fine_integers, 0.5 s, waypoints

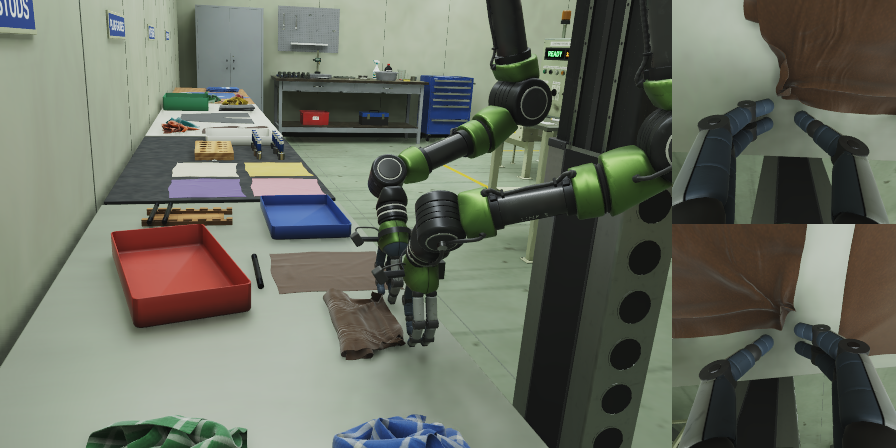R 250 -124 844, 0 0 -100, -3 -100 0, 23, tips 0 -20 146, 12 20 147, -12 19 147. L 259 57 845, 0 0 -100, -3 -100 0, 22, tips 0 20 145, 12 -19 146, -12 -19 147. Base. Camera 609 937 1316, -21 -93 -29, -98 21 4
25038,-12366,84433,31404,-523,-76,2271,0,-2050,14572,1152,1957,14675,-1151,1905,14660,25896,5697,84466,-31398,535,68,2227,0,2015,14537,1151,-1933,14643,-1152,-1910,14658,0,0,0

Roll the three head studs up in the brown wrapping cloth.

25391,-11535,87581,33029,-699,35,2365,0,-2050,14543,1151,2005,14621,-1151,1935,14655,26163,4720,87600,-33012,714,63,2369,0,2027,14562,1151,-2011,14636,-1151,-1868,14661,-2,15,0
